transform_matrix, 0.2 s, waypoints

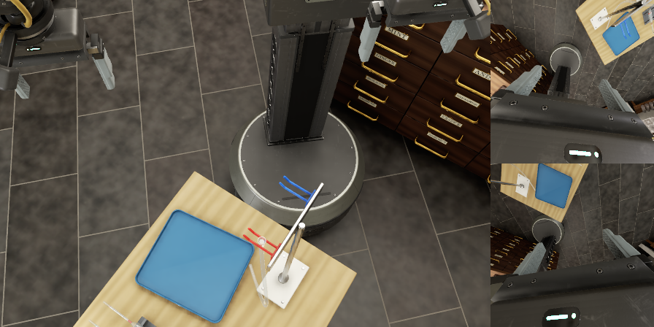R 371 -510 610, 0 0 -100, 0 -100 0, 110. L 386 -26 631, 0 0 -100, 0 -100 0, 110. Camera 781 -304 1160, -42 5 -91, 13 99 0
right matrix: 1.000 0.000 0.000 0.371 0.000 -1.000 0.000 -0.510 0.000 0.000 -1.000 0.610; gripper: 0.110
left matrix: 1.000 0.000 0.000 0.386 0.000 -1.000 0.000 -0.026 0.000 0.000 -1.000 0.631; gripper: 0.110

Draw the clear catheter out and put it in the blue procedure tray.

right matrix: 1.000 0.000 0.000 0.371 0.000 -1.000 0.000 -0.511 0.000 0.000 -1.000 0.610
